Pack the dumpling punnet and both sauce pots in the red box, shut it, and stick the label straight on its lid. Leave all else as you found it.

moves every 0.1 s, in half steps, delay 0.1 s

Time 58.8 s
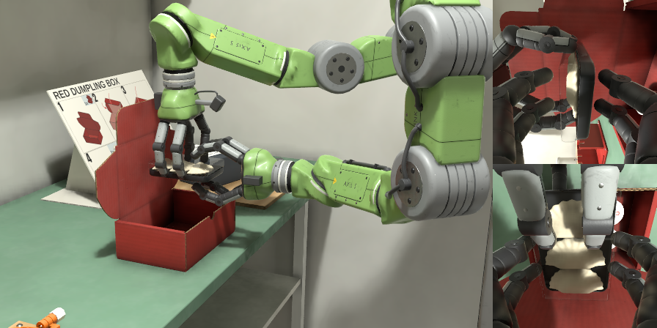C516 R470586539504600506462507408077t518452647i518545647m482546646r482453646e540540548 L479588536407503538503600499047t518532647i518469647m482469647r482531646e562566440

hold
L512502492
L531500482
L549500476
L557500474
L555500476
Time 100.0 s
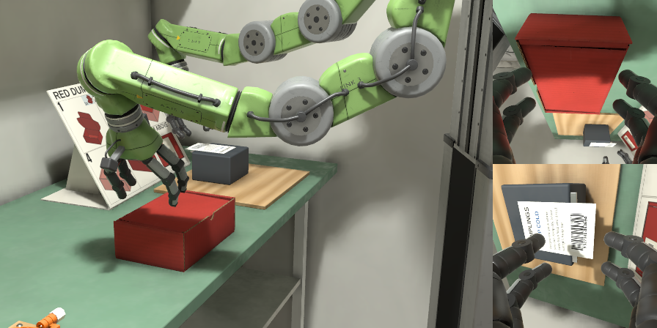C516 R466596656531594487413534536060t518462646i518538646m482538646r482464646e510535620 L457593518518590539408502539090t518553647i518447647m482447646r482553647e521550487

R502538484
R505538489
R512528491
R519514490
R523504489
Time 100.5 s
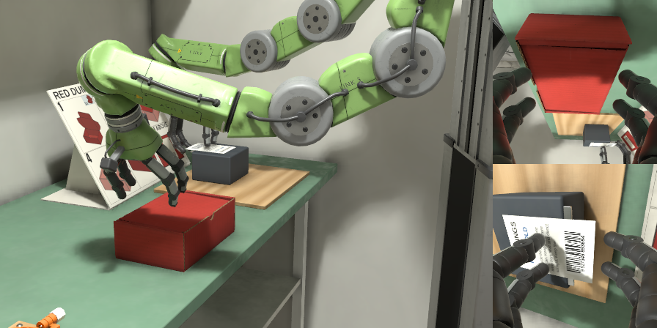C516 R467605653532594486414534537060t518462647i518538646m482538646r482462647e511539619 L457593518518590539408502539090t518553647i518447647m482447646r482553647e521550487

R523498489
hold
hold
R502498498
hold
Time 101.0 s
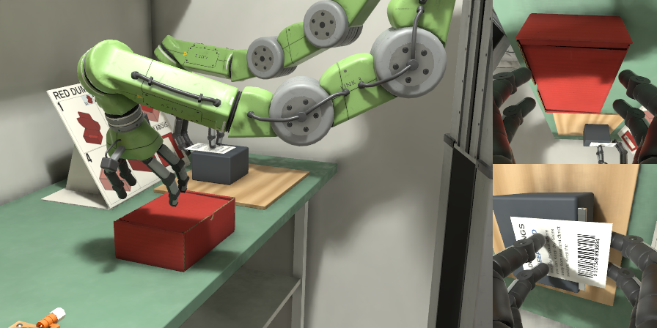C516 R470605652531594487413534537060t518462647i518538646m482538646r482462647e515543617 L457593518518590539408502539090t518553647i518447647m482447646r482553647e521550487

hold
R504490499
R504486499t500503500i500497500m500497500r500503500
R502484500t500505499i500494499m500494499r500506499
R500486498t500503500i500498500m500498500r500503500
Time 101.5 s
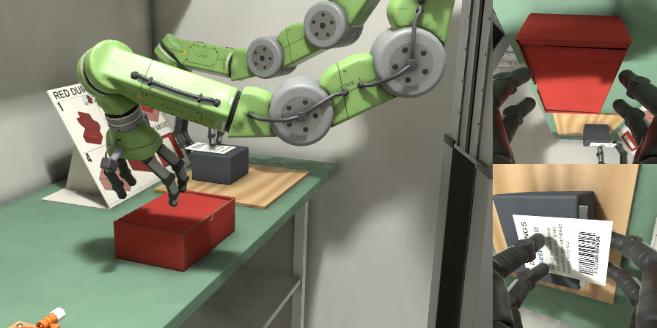C516 R470604652531594487413534537057t518464647i518537646m482537646r482463647e515543617 L457593518518590539408502539090t518553647i518447647m482447646r482553647e521550487

R500486500t500503500i500497500m500497500r500503500
R500486498t500508499i500490499m500490499r500510499
R500488498t500503500i500498500m500498500r500503500
R500488498t500505500i500496500m500496500r500505500
R502488498t500502500i500497500m500498500r500503500
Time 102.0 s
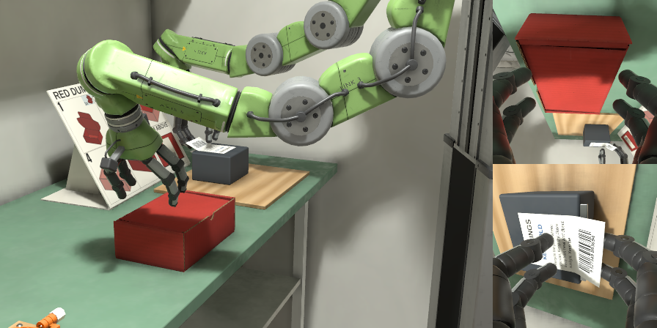C516 R469601652531594486413534537043t518471646i518530646m482529646r482471646e514541617 L457593518518590539408502539090t518553647i518447647m482447646r482553647e521550487

R503490497t500508498i500489498m500489498r500511498
R505494497t500503500i500496501m500496501r500504500
R505492497t500504501i500497501m500497501r500503501
Rt500499501i500501501m500501501r500499501
R503494497t500506499i500490498m500491498r500509498
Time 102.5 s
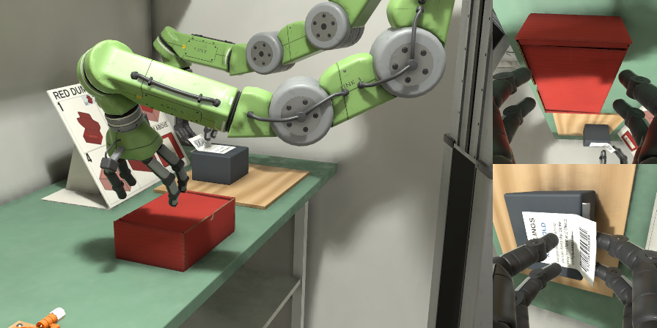C516 R470599652531594487413534537032t518476647i518524646m482524646r482477646e514540617 L457593518518590539408502539090t518553647i518447647m482447646r482553647e521550487

Rt500502500i500498500m500498500r500502500
Rt500504500i500496500m500496500r500503500
R500496498t500503499i500496499m500496499r500504499
Rt500509497i500488496m500488496r500512496
R502496498t500501500i500499500m500499500r500501500
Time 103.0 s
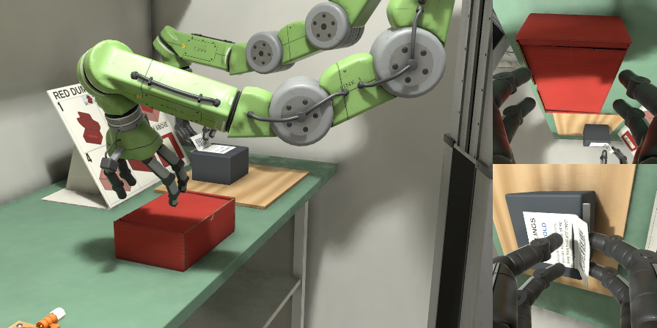C516 R469599652531594486413534537020t518482646i518518645m482518645r482483645e514540617 L457593518518590539408502539090t518553647i518447647m482447646r482553647e521550487

Rt500504499i500495499m500495499r500505499
Rt500498502i500504503m500504503r500496503
Rt500501500i500498500m500498500r500502500
Rt500506498i500491497m500491497r500509497
Rt500501500i500499500m500499500r500501500
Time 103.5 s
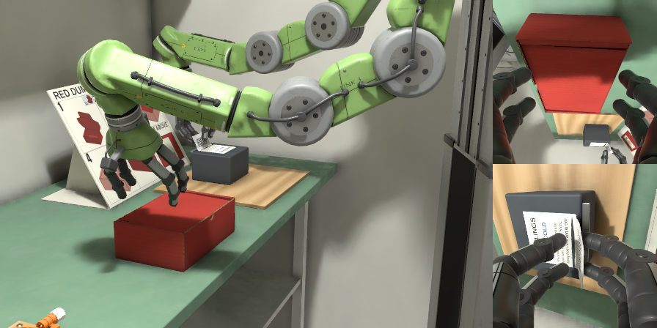C516 R469599652531594486413534537010t518486645i518512645m482512645r482488645e514540617 L457593518518590539408502539090t518553647i518447647m482447646r482553647e521550487

R500496498t500504499i500494498m500494498r500506498
Rt500496502i500504503m500505503r500495503
Rt500503499i500494498m500495498r500505498
Rt500499502i500504503m500503503r500496503
R502498498t500502502i500501502m500500502r500500502
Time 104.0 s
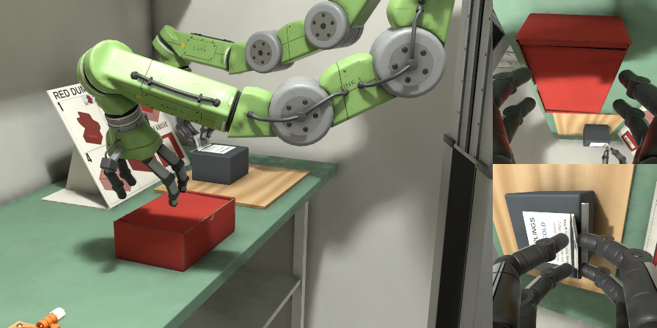C516 R469599652531594486413534537005t518488645i518509645m482510644r482491644e514540617 L457593518518590539408502539090t518553647i518447647m482447646r482553647e521550487

Rt500499501i500501501m500502501r500498501
R500498498t500507497i500488496m500489496r500511496
R498498500t500503500i500497500m500497500r500503500
R498498500t500503501i500497501m500498501r500502501
Rt500501500i500498499m500498499r500502499
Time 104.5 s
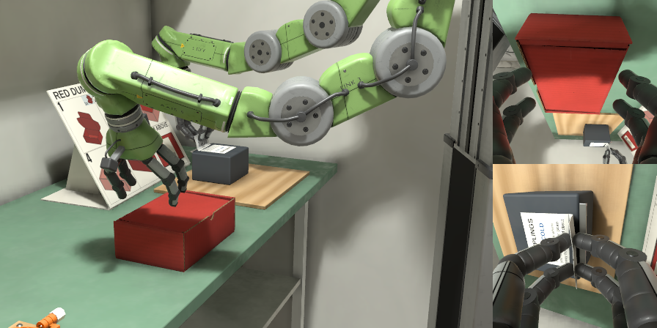C516 R468599653531594486414534537000t518491646i518506646m482508646r482493646e513540618 L457593518518590539408502539090t518553647i518447647m482447646r482553647e521550487

Rt500509495i500485492m500485492r500515492
Rt500517490i500475484m500475485r500525485
Rt500518489i500474483m500474484r500527483
Rt500517490i500475484r500526484
hold
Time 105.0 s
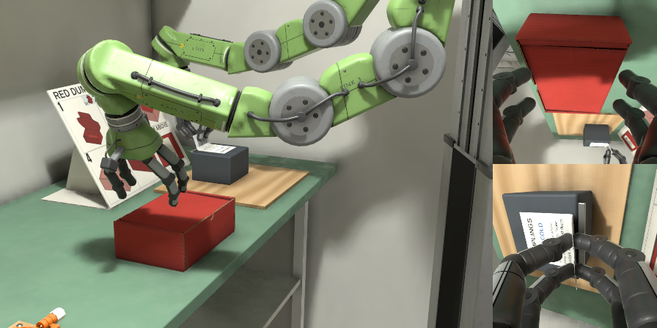C516 R468599653531594486413534537000t518493645i518504644m482505644r482494644e513539618 L457593518518590539408502539090t518553647i518447647m482447646r482553647e521550487

R505488495502500502500t500516491 L503510497
R512474492503500507500 L503528495
R516462491504500509500 L504536493500502500500
R519458490506500512500 L504534493500502502500
R521454488507500514500 L503526495
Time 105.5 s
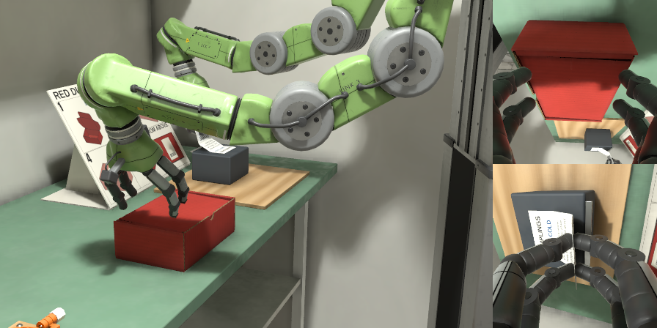C516 R470594652526596489412529538000t518493645i518504644m482505644r482494644e517540616 L457599517519590538408502540090t518553647i518447647m482447646r482553647e522552487

R523450489507500516500 L503520497
R525440487506500518500 L502514498
R527428488508500520500 L502514498
R523430479508490520500 L502510498
R517444463505474515500
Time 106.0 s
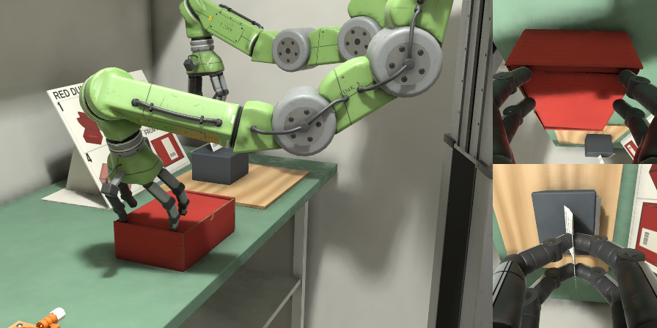C516 R476577648507600498407507537000t518493645i518504644m482505644r482495644e532537607 L457603517518591538408501540089t518552646i518447646m482447646r482553647e522554486

R506466448502458509500
R497486440500446502500 L502506498
R494500437500440498500e520468466 Le500504500
R496502437498440498500 Lt501501500
R496500437498440500500
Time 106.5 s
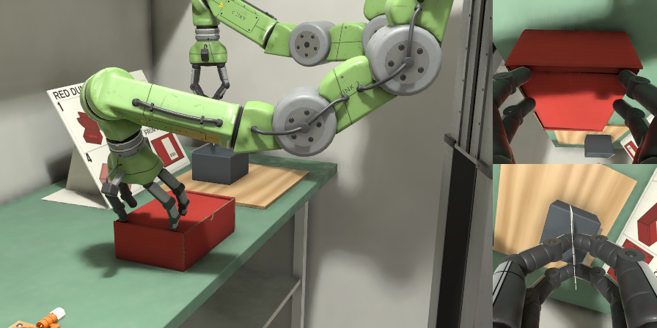C516 R476573635504600501400504496000t518493645i518504644m482505644r482495644e537534599 L457603517518591538408501540089t518552646i518447646m482447646r482553647e522554487

R496502436498440500500e512510474 Li500500501
R496502436500440500500e510514476
R496502437500440500500e509518478 Le500498500
R496500437500440498500e509512479
R498502438500440498500e509508479
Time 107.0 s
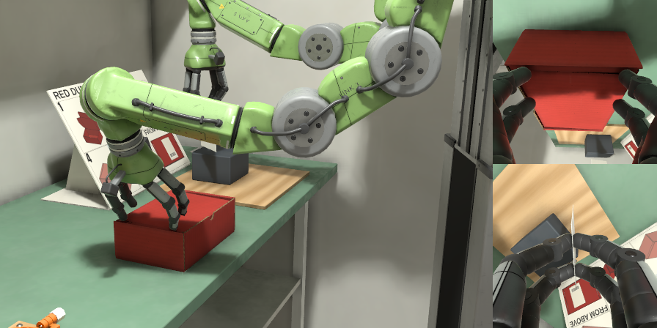C516 R474573619503600503417504444000t518493645i518504644m482505644r482495644e541534592 L457603517518591538408501540090t518553646i518447647m482447646r482553647e522554487

R497502440502440498500e511508478
R497502442506440499500e513510478
R497502442508440500500e513510478 Lt501502501
R499502442509442498500e515508481
R501504443509442498500e513510480 Le500502500
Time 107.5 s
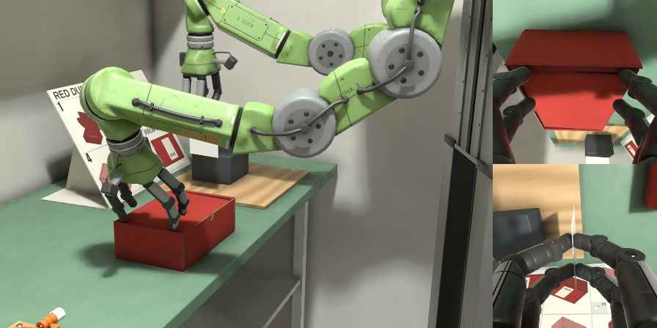C516 R473574604501600510459509409000t518493645i518504644m482505644r482495644e544537586 L457603517518591538408501540090t518552647i518447647m482447646r482553647e522555487

R499504442508442500500e514514483 Lt501502500e500498500
R499504442508442500500e512518484 Le500496500
R498504444510440500500
R498504444511440498500
R498502444511442498500 Li500500499
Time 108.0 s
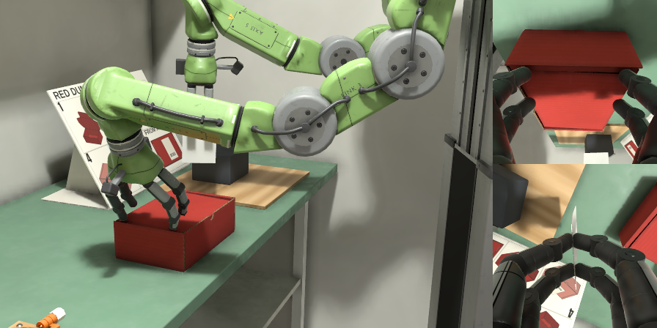C516 R473575589494598518512518402000t518493645i518504644m482505644r482495644e548540581 L457603517518591538408501540090t518553647i518447647m482447646r482553647e522554487

R499504440512442503500
R503508435515442507500
R506512430520448513500 Lt501502499
R507516424524454522500i500476486
R510520420528460531500
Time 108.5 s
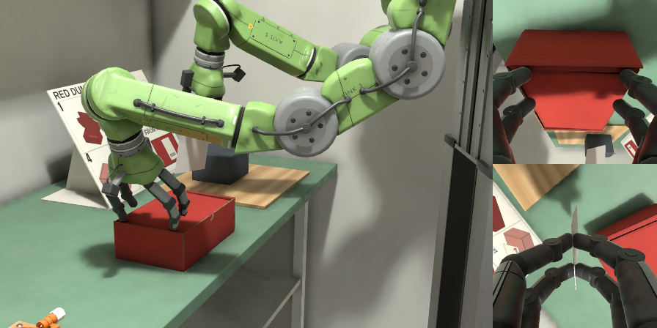C516 R472577572478594526556534424000t518493645i518504644m482505644r482495644e554544578 L457603517517591538408500540090t519553646i518447646m482447646r482553647e522554486

R513524419531464536500 Lt501502500i500500501
R513526419532468540500
R513526419529468542500
R512526421529468542500e521520515
R509526424530470540500e510518510 Lt500501501e500498500
